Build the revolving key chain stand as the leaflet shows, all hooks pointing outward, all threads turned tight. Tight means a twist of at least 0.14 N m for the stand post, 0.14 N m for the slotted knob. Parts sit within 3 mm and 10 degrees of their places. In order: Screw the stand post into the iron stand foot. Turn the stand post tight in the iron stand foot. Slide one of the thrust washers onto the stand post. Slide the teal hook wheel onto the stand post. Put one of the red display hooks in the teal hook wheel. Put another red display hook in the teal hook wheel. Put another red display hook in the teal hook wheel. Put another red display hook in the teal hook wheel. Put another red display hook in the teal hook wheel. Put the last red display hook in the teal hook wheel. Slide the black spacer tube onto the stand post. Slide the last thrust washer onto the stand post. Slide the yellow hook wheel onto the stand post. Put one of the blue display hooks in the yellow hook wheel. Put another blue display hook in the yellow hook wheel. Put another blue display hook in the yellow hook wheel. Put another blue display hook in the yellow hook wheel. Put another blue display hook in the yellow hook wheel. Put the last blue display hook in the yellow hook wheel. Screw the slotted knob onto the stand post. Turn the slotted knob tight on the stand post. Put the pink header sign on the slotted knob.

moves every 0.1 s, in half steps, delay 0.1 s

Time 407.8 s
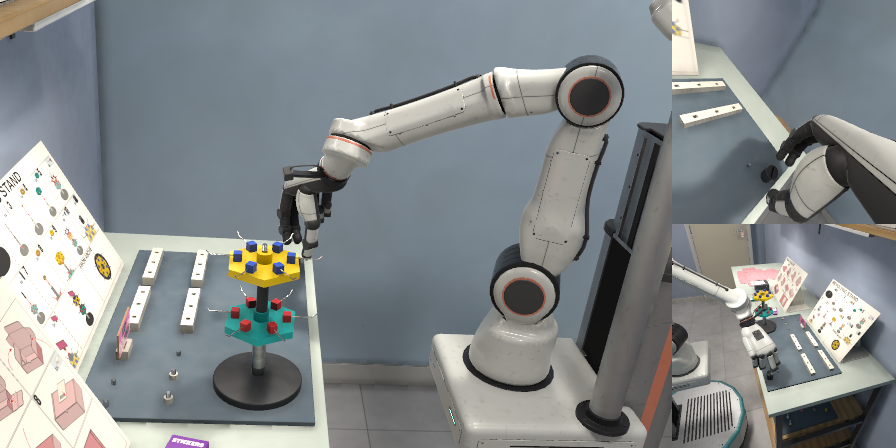C523 R497655591500600500455500589051t521530677i534602678m509603678r486557594l470555584e609552534

R495506518
hold
hold
hold
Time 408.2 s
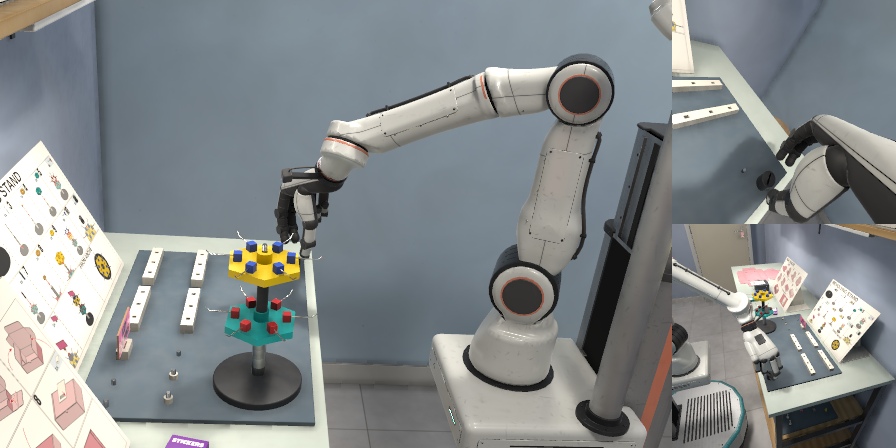C523 R496657594500600501453499588051t521530677i534602678m509603678r486557594l470555584e605552535

hold
hold
R500498498
hold
hold
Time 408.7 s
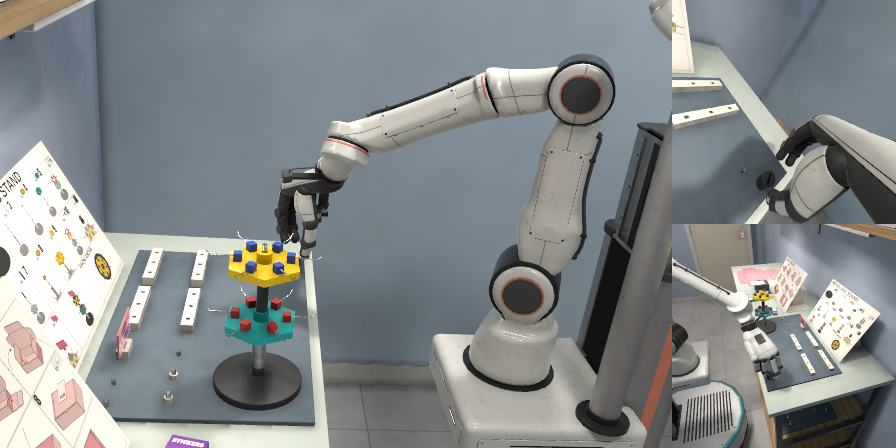C523 R496657594500600502453498588051t521530677i534602678m509603678r486557594l470555584e606552535

hold
R500500498500494500500
R498502496500486502500
R496502494500478502500
R496504494500474500500
